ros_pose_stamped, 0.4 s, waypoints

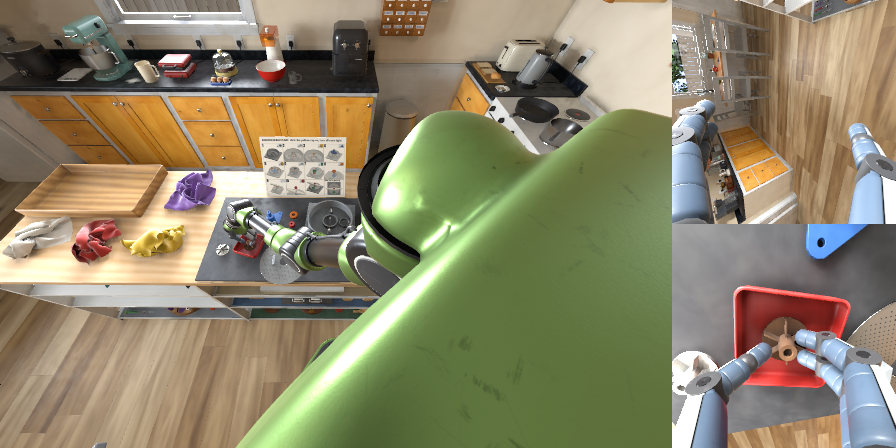R 690 -226 50, -6 -5 -100, -84 -54 8, 24, tips 0 -21 145, 12 20 146, -12 20 147. L 408 408 266, 71 41 -57, -49 -28 -82, 126, tips 0 75 145, 12 -74 147, -12 -74 147. Base. Head -54 56. Camera 76 -57 922, 33 -45 -83, -81 -59 0
right_pose: {position: {x: 0.6905, y: -0.2256, z: 0.0502}, orientation: {x: 0.876, y: -0.481, z: -0.017, w: 0.035}}
right_gripper: {position: 0.0237}
right_thumb: {thumb_x: 0.0000, thumb_y: -0.0208, thumb_z: 0.1452}
right_index: {index_x: 0.0115, index_y: 0.0197, index_z: 0.1463}
right_middle: {middle_x: -0.0115, middle_y: 0.0203, middle_z: 0.1469}
left_pose: {position: {x: 0.4078, y: 0.4083, z: 0.2664}, orientation: {x: -0.767, y: 0.443, z: -0.231, w: 0.402}}
left_gripper: {position: 0.1261}
left_thumb: {thumb_x: 0.0000, thumb_y: 0.0752, thumb_z: 0.1454}
left_index: {index_x: 0.0115, index_y: -0.0741, index_z: 0.1465}
left_middle: {middle_x: -0.0115, middle_y: -0.0741, middle_z: 0.1465}
base: {forward: 0.0000, left: 0.0000, turn_left: 0.000}
head: {pan: -0.938, tilt: 0.974}

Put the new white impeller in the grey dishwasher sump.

right_pose: {position: {x: 0.6956, y: -0.2320, z: 0.0761}, orientation: {x: 0.850, y: -0.525, z: -0.020, w: 0.034}}
right_gripper: {position: 0.0231}
right_thumb: {thumb_x: 0.0000, thumb_y: -0.0203, thumb_z: 0.1452}
right_index: {index_x: 0.0115, index_y: 0.0192, index_z: 0.1462}
right_middle: {middle_x: -0.0115, middle_y: 0.0204, middle_z: 0.1469}
left_pose: {position: {x: 0.4076, y: 0.4077, z: 0.2663}, orientation: {x: -0.767, y: 0.443, z: -0.231, w: 0.402}}
